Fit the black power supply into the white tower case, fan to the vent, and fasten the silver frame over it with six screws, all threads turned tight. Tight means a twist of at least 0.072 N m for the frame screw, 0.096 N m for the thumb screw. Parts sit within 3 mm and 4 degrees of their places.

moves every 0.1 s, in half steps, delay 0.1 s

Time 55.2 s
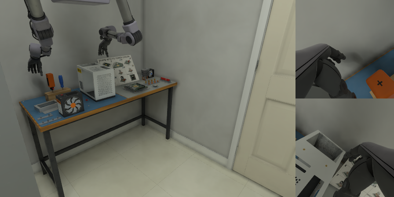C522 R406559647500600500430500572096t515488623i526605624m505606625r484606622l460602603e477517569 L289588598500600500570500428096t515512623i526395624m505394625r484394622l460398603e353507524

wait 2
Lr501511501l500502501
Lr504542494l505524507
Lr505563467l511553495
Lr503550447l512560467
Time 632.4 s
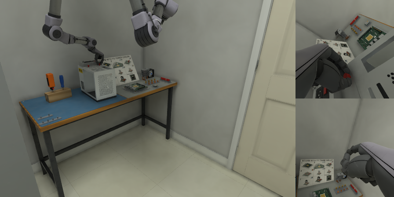C522 R508501581457579543502453588000t533578595i526610621m505540564r489538558l473536555e499508472 L395578648489598514430502428008t515466624i521443626m505443626r489460566l473462559e352509553

L500500500t501488496i500506497m500505497r500500499l500500499
Lt503475490i499512495m500510494r500500497l500500497
Lt504468485i499516493m500515492
L500498500499510502500t504470486m500514492r500500497l500500498
L501498502497530505500i499517493m500515492r500500497l500500498
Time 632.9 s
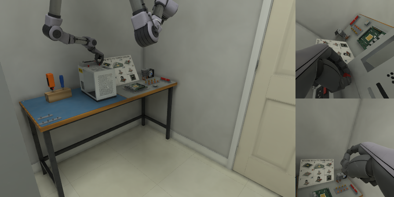C522 R508501581457579543502453588000t533578595i526610621m505540564r489538558l473536555e499508472 L395578647489598513429502430004t515463623i521444625m505444625r489460563l473462556e352509553

L501498502494548508500l500500498
L498498501494556508500r500500497l500500498
L498500501492562508500
L498500501492562508500t501470486m500513493r500499497l500499498
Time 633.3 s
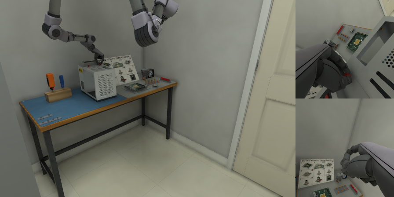C522 R508501581457579543502453588000t533578595i526610621m505540564r489538558l473536555e499508472 L395578648489598514406494467003t518463623i521444625m505446624r489459559l473462554e348507562

L498498501492562508500
L498498499492560508500
L499500498493548506500t497473486i498519491r500499498l500499498
L499500498497526503500
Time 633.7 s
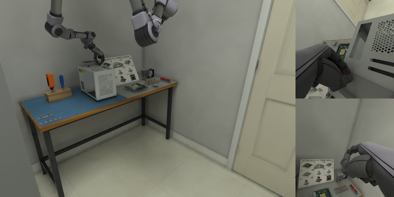C522 R508501581457579543502453588000t533578595i526610621m505540564r489538558l473536555e499508472 L395578648489599513401489501001t521461623i521442626m505447624r488458557l473461552e349505572

hold
Lt494474487i498520491m500510494r500499500l500499500
hold
L499498498499506502500t493474487
L499498498497520505500
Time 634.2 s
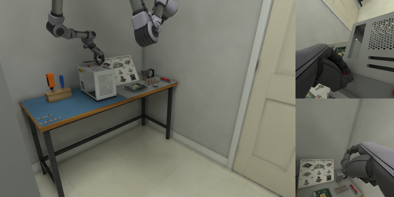C522 R508501581457579543502453588000t533578595i526610621m505540564r489538558l473536555e499508472 L395578648489598514401488508001t521461623i521442626m505447624r488457556l472460551e349505573

L499498498497522505500t492474487
L499498498499514502500
Lt490474487
hold
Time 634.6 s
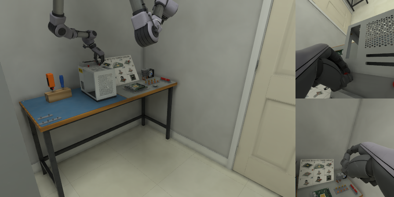C522 R508501581457579543502453588000t533578595i526610621m505540564r489538558l473536555e499508472 L395578648490598514402487516001t521461623i521442626m505448624r488457556l472460551e351505575

hold
L499498498497512503500t489474487m500509494
L499498498495524505500
L499498498497520505500
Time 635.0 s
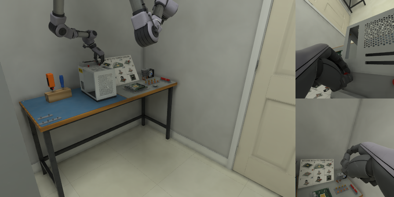C522 R508501581457579543502453588000t533578595i526610621m505540564r489538558l473536555e499508472 L395578648489599514404486526001t509461622i521441626m505449623r488457556l472460551e352505577

hold
Lt513474488i498520492m500512494
Lt514481492
Lt513483492m500516492
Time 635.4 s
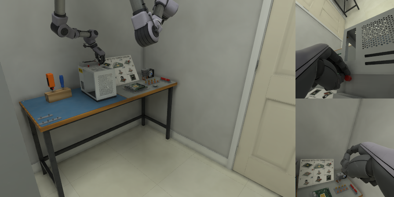C522 R508501581457579543502453588000t533578595i526610621m505540564r489538558l473536555e499508472 L396578647490599514405486528000t506449618i521448624m505444626r488457556l472460551e353505578

Lm500518490
Lt511483492i499515493m500519490
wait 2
L488504501i499516493
Lt512482491
hold
Lm500520490
L488504501
Lm500520489
Lt511488495i499511495m500515492r500501501l500501501
Lt508503501i500499499m500503496r500501505l500501504
Lt505517504i501489500m500494498r500503509l500501504
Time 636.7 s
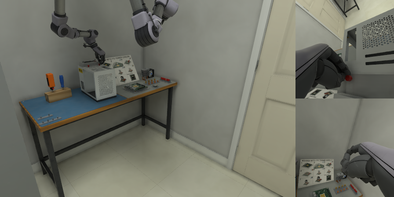C522 R508501581457579543502453588000t533578595i526610621m505540564r489538558l473536555e499508472 L396578648490599514405486528000t507450619i521446625m505442626r488458559l473461554e353505578

Lt504521505i501488500m500493498l501502506
Lt504525507i501488501r500501505l500502505
Lt506525506i500495500
Lt509515503i500499501
